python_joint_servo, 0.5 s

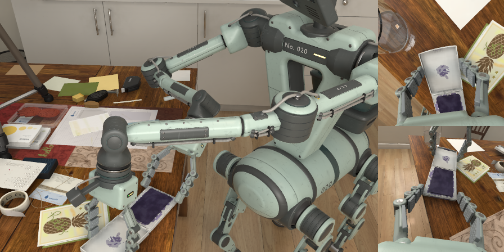R joints 60 36 -74 122 -162 74 65, 605 -19 19, 79 25 -56, 30 -95 0, 86. L joints 89 -2 -85 29 -104 84 49, 777 35 17, 20 6 -98, 30 -95 0, 88. Torso joints 240. Camera 972 515 628, -54 -64 -55, -76 65 0
right.servo_j([1.040, 0.634, -1.288, 2.123, -2.830, 1.288, 1.140])
right.gripper.move(0.086)
left.servo_j([1.560, -0.039, -1.483, 0.515, -1.813, 1.462, 0.860])
left.gripper.move(0.088)
torso.move(0.240)

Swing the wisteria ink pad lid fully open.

right.servo_j([1.040, 0.631, -1.288, 2.116, -2.833, 1.289, 1.142])
right.gripper.move(0.078)
left.servo_j([1.558, -0.049, -1.483, 0.500, -1.809, 1.467, 0.855])
left.gripper.move(0.102)
